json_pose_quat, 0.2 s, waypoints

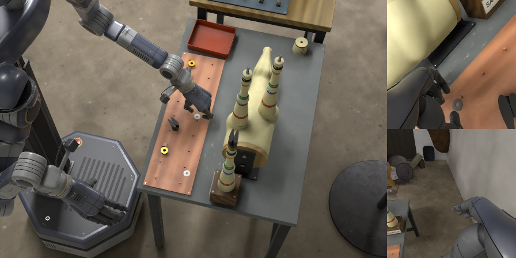R 351 -337 442, 25 43 -87, 87 -50 0, 96, tips 15 -12 123, 21 106 124, 4 106 125, -13 107 122, -28 104 102. L 466 196 12, 0 0 -100, -97 25 0, 21, tips 17 -21 106, 17 -72 108, 6 -44 75, -10 -40 66, -21 -39 59. Base. Camera 685 -826 1847, -11 46 -88, 97 25 1
{"right": {"position": [0.351, -0.337, 0.442], "rotation": [0.129, -0.836, -0.484, -0.222], "gripper": 0.096, "thumb": [0.015, -0.012, 0.123], "index": [0.021, 0.106, 0.124], "middle": [0.004, 0.106, 0.125], "ring": [-0.013, 0.107, 0.122], "little": [-0.028, 0.104, 0.102]}, "left": {"position": [0.466, 0.196, 0.012], "rotation": [0.000, 0.614, -0.790, -0.002], "gripper": 0.021, "thumb": [0.017, -0.021, 0.106], "index": [0.017, -0.072, 0.108], "middle": [0.006, -0.044, 0.075], "ring": [-0.010, -0.040, 0.066], "little": [-0.021, -0.039, 0.059]}, "base": [0.000, 0.000, 0.000]}

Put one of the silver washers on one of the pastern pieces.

{"left": {"position": [0.466, 0.195, 0.001], "gripper": 0.020, "thumb": [0.017, -0.023, 0.106], "index": [0.017, -0.071, 0.108], "middle": [0.006, -0.044, 0.074], "little": [-0.022, -0.039, 0.060]}}
